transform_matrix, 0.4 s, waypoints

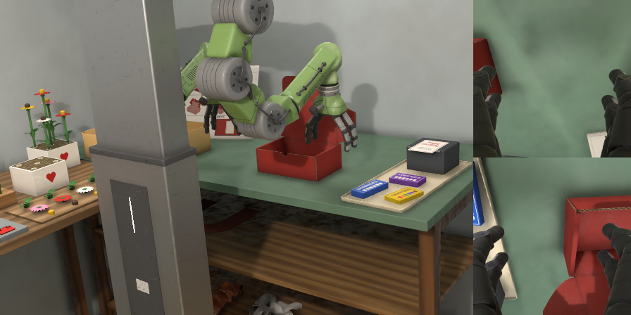R 428 -208 126, 11 7 -99, 0 100 7, 114, tips 19 -64 148, 18 66 148, -18 66 147, -18 -66 147. L 431 204 126, 11 -7 -99, 1 100 -7, 126, tips 18 74 147, 18 -74 147, -18 -74 147, -18 74 147. Base. Camera -1070 -1141 629, 72 63 -29, 63 -77 -9
right matrix: -0.994 0.003 0.107 0.428 0.010 0.997 0.072 -0.208 -0.106 0.073 -0.992 0.126; gripper: 0.114; thumb: 0.019 -0.064 0.148; index: 0.018 0.066 0.148; middle: -0.018 0.066 0.147; ring: -0.018 -0.066 0.147
left matrix: -0.994 0.012 0.107 0.431 0.005 0.998 -0.070 0.204 -0.108 -0.069 -0.992 0.126; gripper: 0.126; thumb: 0.018 0.074 0.147; index: 0.018 -0.074 0.147; middle: -0.018 -0.074 0.147; ring: -0.018 0.074 0.147
base: 0.000 0.000 0.000

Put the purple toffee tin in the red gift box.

right matrix: -0.994 0.003 0.108 0.428 0.011 0.997 0.073 -0.208 -0.108 0.074 -0.991 0.128; gripper: 0.126; thumb: 0.019 -0.073 0.146; index: 0.018 0.073 0.147; middle: -0.018 0.073 0.147; ring: -0.018 -0.073 0.147
left matrix: -0.994 0.012 0.107 0.431 0.005 0.998 -0.069 0.204 -0.107 -0.069 -0.992 0.128; index: 0.018 -0.073 0.147
